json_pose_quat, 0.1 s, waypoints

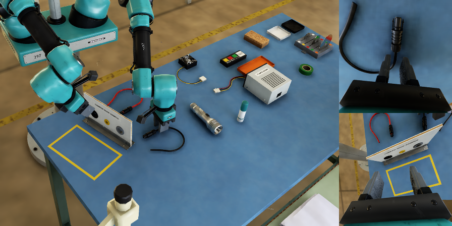R 720 -184 181, -18 55 -82, 98 18 -10, 60. L 799 82 24, 0 1 -100, -100 2 0, 24. Camera 1605 -507 1081, -56 43 -70, 54 84 9
{"right": {"position": [0.720, -0.184, 0.181], "rotation": [0.261, -0.622, -0.722, -0.156], "gripper": 0.060}, "left": {"position": [0.799, 0.082, 0.024], "rotation": [0.003, -0.701, 0.713, 0.002], "gripper": 0.024}}

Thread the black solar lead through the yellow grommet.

{"right": {"position": [0.719, -0.185, 0.182], "rotation": [0.263, -0.622, -0.721, -0.155]}, "left": {"position": [0.802, 0.083, 0.012], "rotation": [0.006, -0.707, 0.707, -0.002]}}
